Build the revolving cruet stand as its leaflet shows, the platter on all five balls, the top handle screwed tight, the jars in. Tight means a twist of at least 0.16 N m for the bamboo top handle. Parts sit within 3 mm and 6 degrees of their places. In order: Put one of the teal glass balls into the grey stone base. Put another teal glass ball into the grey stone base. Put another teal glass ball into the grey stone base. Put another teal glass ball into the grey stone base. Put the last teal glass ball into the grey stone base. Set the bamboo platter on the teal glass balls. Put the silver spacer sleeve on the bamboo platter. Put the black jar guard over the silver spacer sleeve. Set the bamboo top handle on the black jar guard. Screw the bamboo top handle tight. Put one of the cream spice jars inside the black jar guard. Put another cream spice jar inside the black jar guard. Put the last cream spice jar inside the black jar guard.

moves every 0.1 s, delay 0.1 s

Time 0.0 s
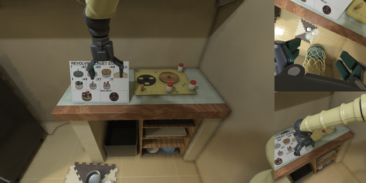C539 R465578373501600500599499512112e521459286

hold
B500500497
B500500488
B500500477
B500500466
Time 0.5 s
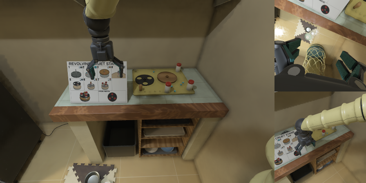C539 R465578373501600500599499512112e522459286

R502500500 B500500455
B500500446
B500500439
R501499500 B500500432
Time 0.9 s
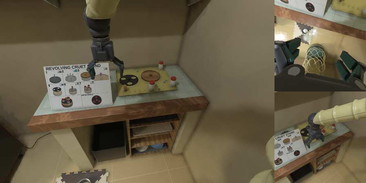C539 R465578373501600500599499512112e522459286

B500500427
B500500424
B500500423
R500500499 B500500425
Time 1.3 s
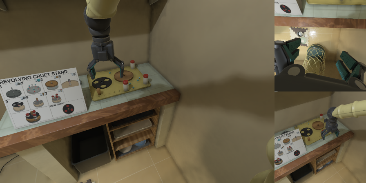C539 R465578373501600499599499512112e520459287

B500500427
B500500431
B500500437
B500500445
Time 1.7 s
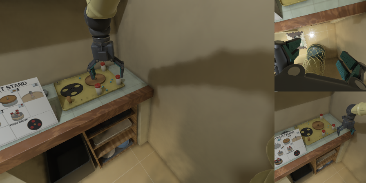C539 R465578373500600499599500512112e522459286

B500500454
B500500464
R498500500 B500500475
B500500485
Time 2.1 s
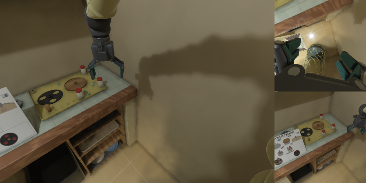C539 R465578373500600500599500512112e521459286

R498500499
hold
R499500500
hold
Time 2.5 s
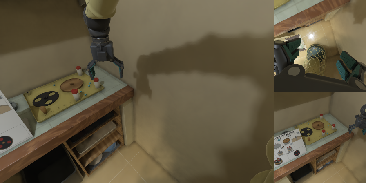C539 R465578373501600500599499512112e522459286

hold
hold
hold
B506500501
B517500503
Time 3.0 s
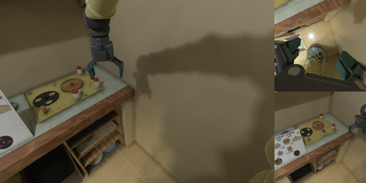C539 R465578373501600500599499512112e521459286

B528500506
B539500509
B548500511
B555501512
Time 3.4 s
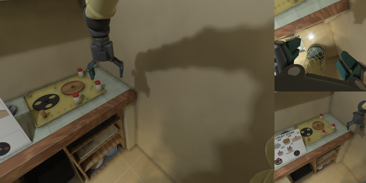C539 R465578373501600500599499512112e522459283

B560501513
B562501512
B560501512
B556501511
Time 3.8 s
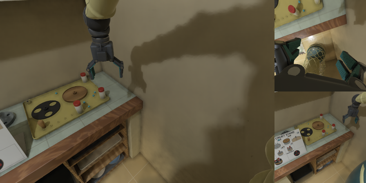C539 R465578373501600499599499512112e522459282

B550500510
B542500508
B531500508
B518500505
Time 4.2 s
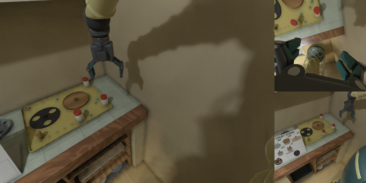C539 R465578373501600499599499512112e521459285

B507500503
B501500507
B501500515
B501500526
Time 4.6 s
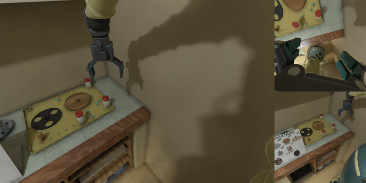C539 R465578373500600500599500512112e521459287

B502500536
R498500499 B502500544
B503500552
R499500499 B504500560
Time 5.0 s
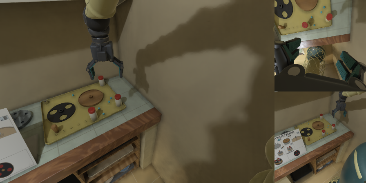C539 R464578373501600500599499512112e521459286

B504500566
R498500500 B504501572
B505501576
B506501577
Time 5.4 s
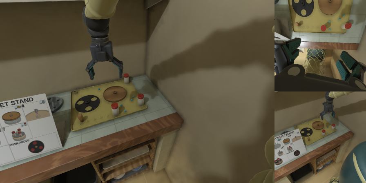C539 R464578373501600499599499512112e523459285

B506501577
B505501579
B505501576
B505501574
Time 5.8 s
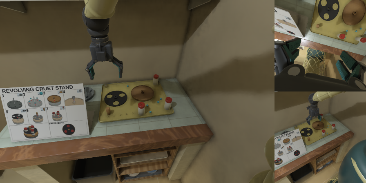C539 R464578373501600499599499512112e523459285

B505501570
B504501565
B504501559
B503501550
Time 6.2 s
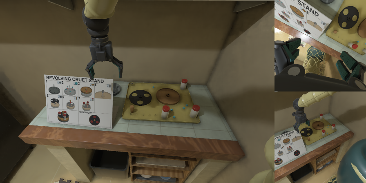C539 R464578373501600499599499512112e523459285

R501500500 B503500542
B502500534
B501500524
R501499499 B501500514
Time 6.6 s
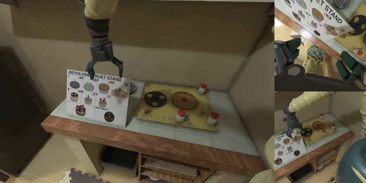C539 R464578373501600500599499512112e521459286

R502499499
hold
hold
hold
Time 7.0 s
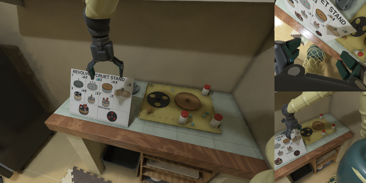C539 R465578373501600500599499512112e521459286

R499500500
hold
hold
R500501500
R500506500e500506500
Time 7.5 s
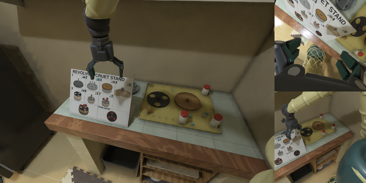C539 R465578373501600500599499512112e521459286

R500514500e500515500
R500521500e500521500
R500525500e499522501
R500524499e499521501
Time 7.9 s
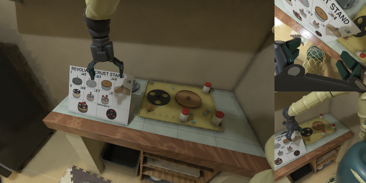C539 R465579373501600500599499512112e521459286

R500522499e500520501
R500516500e501519499
R500509500e502515497
hold
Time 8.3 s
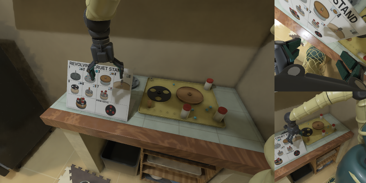C539 R465579373501600500599499512112e521458286

hold
hold
hold
R517505500500502500460e519497507
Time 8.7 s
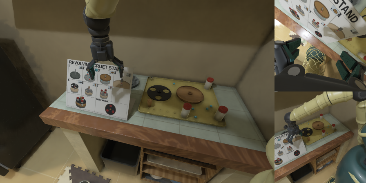C539 R465578373501600500599499512112e522459286

R534509499500505500460e532495508
R547512500500508501460e529495502
R550514500500510500460e522496497
R549514498500511499460
